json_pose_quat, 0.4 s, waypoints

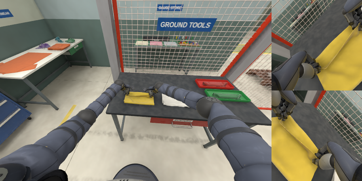R 701 -82 875, -5 -2 -100, 96 26 -5, 0, tips 18 42 124, 22 52 126, 3 44 124, -13 47 122, -27 49 109. L 709 135 874, -5 1 -100, -97 23 5, 0, tips 15 -44 124, 22 -51 126, 5 -48 126, -12 -47 122, -28 -49 110. Base. Head 5 45. Camera 131 7 1510, 70 6 -71, 9 -100 0
{"right": {"position": [0.701, -0.082, 0.875], "rotation": [0.015, -0.606, -0.795, 0.023], "gripper": 0.000, "thumb": [0.018, 0.042, 0.124], "index": [0.022, 0.052, 0.126], "middle": [0.003, 0.044, 0.124], "ring": [-0.013, 0.047, 0.122], "little": [-0.027, 0.049, 0.109]}, "left": {"position": [0.709, 0.135, 0.874], "rotation": [0.017, 0.621, -0.783, -0.017], "gripper": 0.000, "thumb": [0.015, -0.044, 0.124], "index": [0.022, -0.051, 0.126], "middle": [0.005, -0.048, 0.126], "ring": [-0.012, -0.047, 0.122], "little": [-0.028, -0.049, 0.110]}, "base": [0.000, 0.000, 0.000], "head": [0.086, 0.786]}

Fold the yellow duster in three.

{"right": {"position": [0.721, -0.076, 0.877], "rotation": [-0.026, -0.606, -0.794, -0.032], "gripper": 0.024, "thumb": [0.015, 0.020, 0.125], "index": [0.021, 0.074, 0.127], "middle": [0.003, 0.074, 0.127], "ring": [-0.014, 0.077, 0.123], "little": [-0.030, 0.077, 0.111]}, "left": {"position": [0.729, 0.131, 0.876], "rotation": [-0.025, 0.622, -0.782, 0.032], "gripper": 0.023, "thumb": [0.015, -0.021, 0.124], "index": [0.023, -0.074, 0.127], "middle": [0.004, -0.075, 0.127], "ring": [-0.014, -0.075, 0.123], "little": [-0.029, -0.078, 0.111]}}
